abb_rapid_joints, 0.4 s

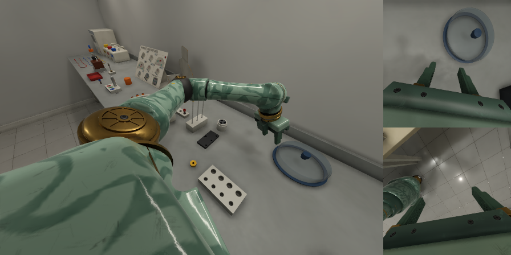R joints 91 31 80 94 48 132 8, 199 -677 197, 0 0 -100, 0 -100 0, 110. L joints 81 55 -73 103 96 -85 67, 573 262 140, 38 -17 -91, -10 -98 14, 52. Torso joints 288. Base. Head 65 43. Camera 122 75 528, 31 66 -68, 91 -42 0
T_ROB_R: MoveAbsJ [91.3,31.2,80.0,93.8,48.1,131.6,8.3], vmax, fine, tool0;
T_ROB_R: g_MoveTo 110.0;
T_ROB_L: MoveAbsJ [81.2,55.5,-72.7,103.0,95.8,-84.8,67.3], vmax, fine, tool0;
T_ROB_L: g_MoveTo 51.9;
Set_torso [287.6];
Set_base [0.0,0.0,0.0];
Set_head [64.9,43.0];

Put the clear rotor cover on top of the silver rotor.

T_ROB_R: MoveAbsJ [91.7,31.3,79.9,93.7,47.8,131.7,8.2], vmax, fine, tool0;
T_ROB_L: MoveAbsJ [86.2,32.4,-76.6,77.0,94.5,-90.2,64.7], vmax, fine, tool0;
Set_torso [286.1];
Set_base [0.1,-0.1,0.0];
